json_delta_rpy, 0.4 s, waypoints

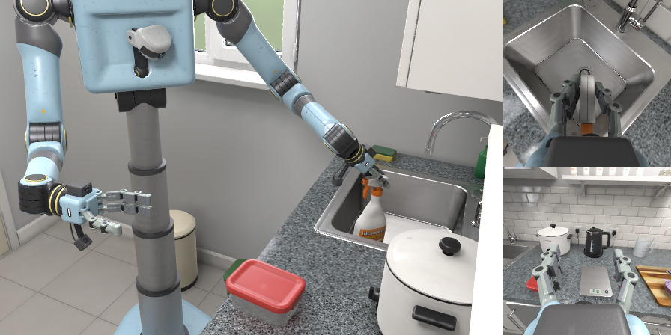R 630 -96 333, 64 77 0, 76 -64 7, 84. L 343 657 134, 0 71 -70, 100 1 1, 24. Camera 1410 -143 827, -84 30 -46, 33 94 1

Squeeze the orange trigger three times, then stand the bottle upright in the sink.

{"right": {"position": {"x": -0.3, "y": -0.7, "z": 0.1}, "rotation": {"roll": 0.1, "pitch": 0.0, "yaw": 0.0}}, "left": {"position": {"x": 1.7, "y": -4.9, "z": -32.0}, "rotation": {"roll": -0.7, "pitch": 0.2, "yaw": -0.4}, "grip": 0.00}}
